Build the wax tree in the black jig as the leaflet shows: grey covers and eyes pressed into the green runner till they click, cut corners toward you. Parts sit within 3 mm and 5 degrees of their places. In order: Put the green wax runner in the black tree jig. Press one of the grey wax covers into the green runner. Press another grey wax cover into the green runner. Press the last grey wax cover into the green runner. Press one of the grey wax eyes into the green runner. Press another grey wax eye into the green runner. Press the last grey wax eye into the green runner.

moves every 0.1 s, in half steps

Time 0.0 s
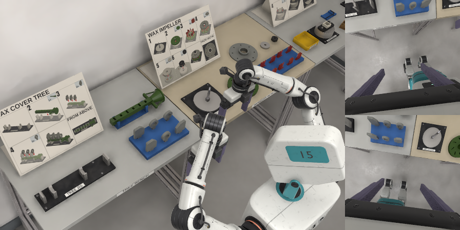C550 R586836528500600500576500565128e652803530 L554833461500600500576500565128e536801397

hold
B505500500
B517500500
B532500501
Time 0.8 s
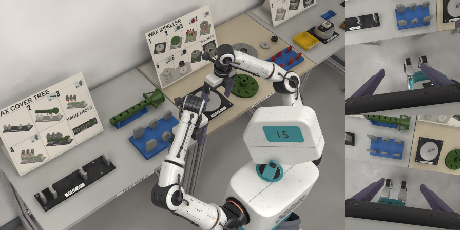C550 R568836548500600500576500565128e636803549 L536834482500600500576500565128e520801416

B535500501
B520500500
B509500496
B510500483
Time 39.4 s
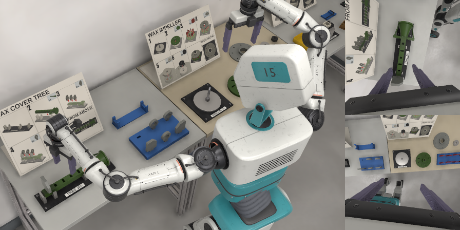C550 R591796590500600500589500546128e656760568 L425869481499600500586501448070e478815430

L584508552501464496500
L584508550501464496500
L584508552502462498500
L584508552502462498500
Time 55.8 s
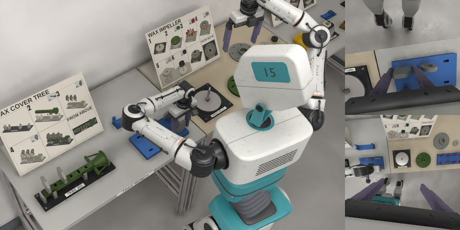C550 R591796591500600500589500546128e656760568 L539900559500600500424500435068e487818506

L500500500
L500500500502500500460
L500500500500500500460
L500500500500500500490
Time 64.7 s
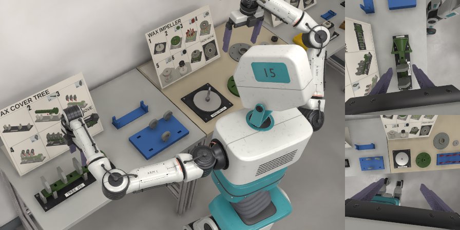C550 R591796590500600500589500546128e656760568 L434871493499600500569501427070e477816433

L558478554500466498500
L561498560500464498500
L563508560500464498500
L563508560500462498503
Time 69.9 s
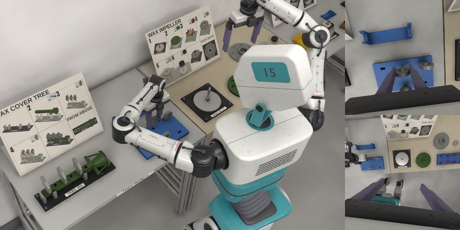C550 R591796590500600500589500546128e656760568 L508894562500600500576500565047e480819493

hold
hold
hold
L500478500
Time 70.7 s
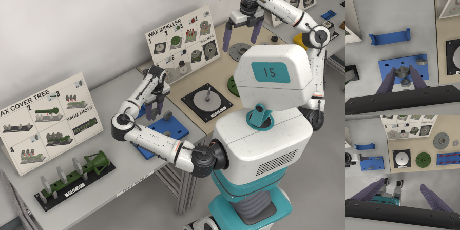C550 R591796591500600500589500546128e656760568 L507880562500600501577500564047e479814491

L446444449498526500500
L430466435498532498500e477486425
L423484428498536498500
L421492427498536500500
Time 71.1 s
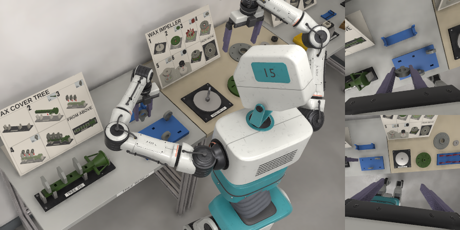C550 R591796590500600500589500546128e656760568 L495872551500600501588499547047e474811476

L421494427498536502500
L421492427500538502500
L421492427500538500500
L421492427498536500500
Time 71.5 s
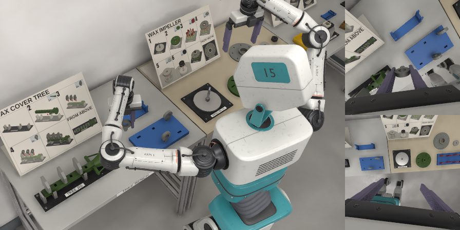C550 R591796591500600500589500546128e656760568 L478870535500600501598499521047e473813458

L421492427498536502500
L421490429498538502500
L421490429498538500500
L421492427500538500500
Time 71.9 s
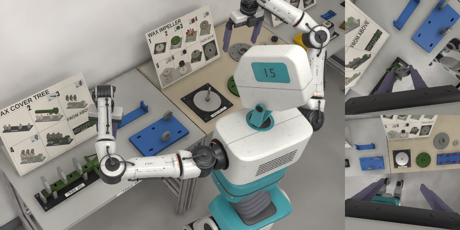C550 R591796590500600500589500546128e656760568 L458868517501600500599499490047e474815445

L421492427500538502500
L421492427498538502500
L421490427498538502500
L421490427500536502500
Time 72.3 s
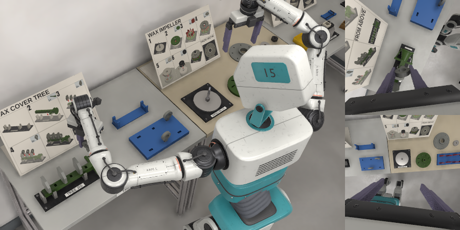C550 R591796590500600500589500546128e656760568 L443866503501600500594499465047e476816437

L421492429500538502500
L421492429498538502500
L421492429498538502500
L421496429498536502500
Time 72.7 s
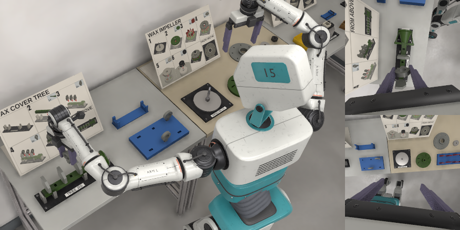C550 R591796591500600500589500546128e656760568 L423864485501600500578499438047e476816435

Re502500500 L426504434500534502500e496490513
L447528455500526502500
L470550476499514504500
L489562492
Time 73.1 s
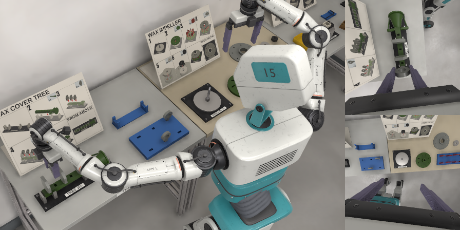C550 R591796590500600500589500546128e656760568 L412870474501600500566499424047e476815437

L496560499500502502500
L500552502
L500544502
L500536500
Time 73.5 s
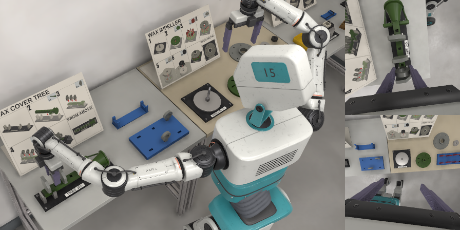C550 R591796591500600500589500546128e656760568 L412881474500600500565500424047e476817436

L500528500
L500516500
hold
hold
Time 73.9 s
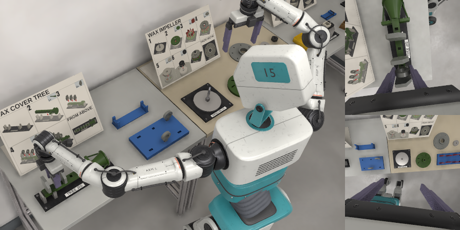C550 R591796591500600500589500546128e656760568 L412885474500600500565500424047e476818436

hold
hold
hold
L500498502
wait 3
L498504500
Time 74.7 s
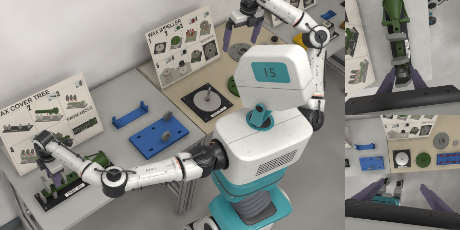C550 R591796591500600500589500546128e656760568 L412885474500600500565500424047e476818436

L498510500500500498500
L500512500
L500510500
L500510498
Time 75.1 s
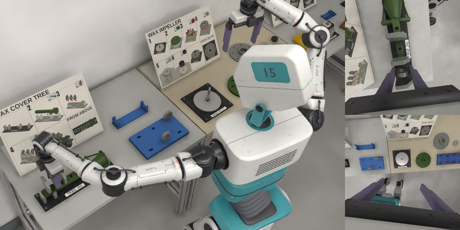C550 R591796591500600500589500546128e656760568 L411887474501600500565499424047e476818437

L500510498
L500508500
hold
hold
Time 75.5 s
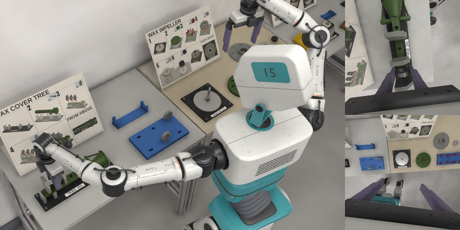C550 R591796591500600500589500546128e656760568 L411889474501600500565499424047e476818437

hold
L500504500
L500508500
L500508500
L500508500
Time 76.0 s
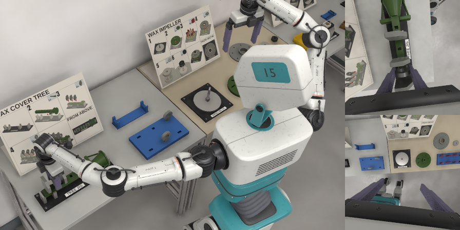C550 R591796590500600500589500546128e656760568 L411890474501600500565500424047e476818437

L500508500
hold
L500504500
L500498500
L500494500
L500492500
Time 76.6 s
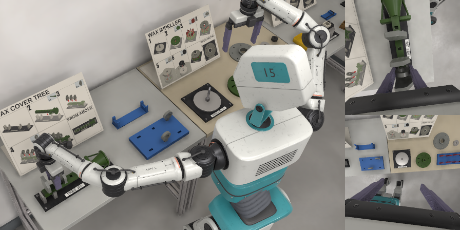C550 R591796591500600500589500546128e656760568 L411890474501600500565499424047e476818437

hold
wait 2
L498500498
L498502498500500500516
hold
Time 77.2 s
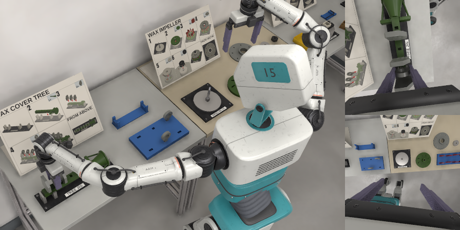C550 R591796591500600500589500546128e656760568 L411889474501600500565499424047e476818437

L498502498
L500502500
hold
hold
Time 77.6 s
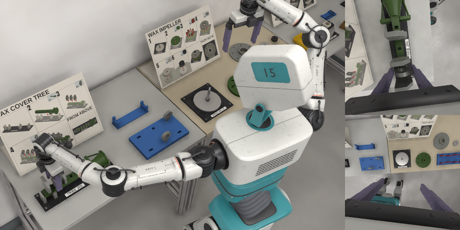C550 R591796591500600500589500546128e656760568 L411889474501600500565499424063e476818437

hold
L500478500
L500450500500500500504
L500426500
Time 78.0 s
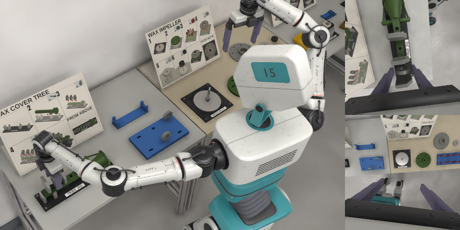C550 R591796591500600500589500546128e656760568 L411884474501600500565499424063e476818437

L507414505500498500500
L531424522500488500497
L560446538500476498500
L580474549500468498500
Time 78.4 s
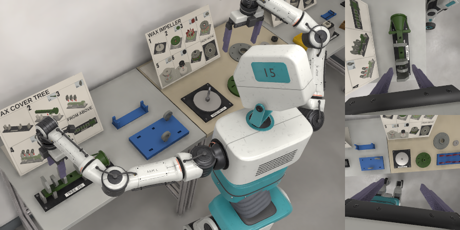C550 R591796591500600500589500546128e656760568 L416870477500600500569500428067e477816434

L591498559500462498500
L596508561500460498500
L598508563500460498500
L598508563500462498500
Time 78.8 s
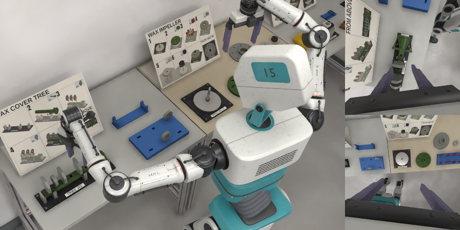C550 R591796590500600500589500546128e656760568 L438868491499600500588500453064e479816430

L598510563502462498500
L598510563502460498500
L598510563499460496500
Re500500500 L598508565499462496500e487492534
